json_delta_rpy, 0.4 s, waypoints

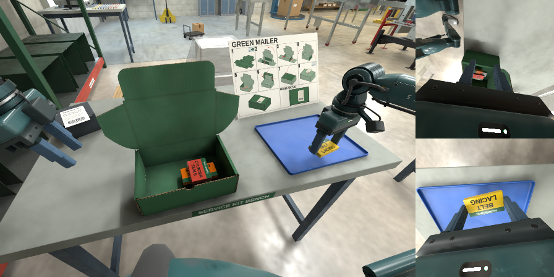R 416 -461 865, -1 0 -100, -20 98 0, 79. L 432 190 978, 1 -34 -94, 100 1 0, 40. Base. Camera 111 -20 1250, 73 -18 -66, -24 -97 0

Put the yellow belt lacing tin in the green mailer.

{"right": {"position": {"x": 0.5, "y": 54.9, "z": 66.8}, "rotation": {"roll": 0.2, "pitch": 0.3, "yaw": 25.1}, "grip": 0.68}, "left": {"position": {"x": 0.0, "y": 0.1, "z": 0.0}}, "base": {"forward": 0.0, "left": -0.1, "turn_left": 0.0}}
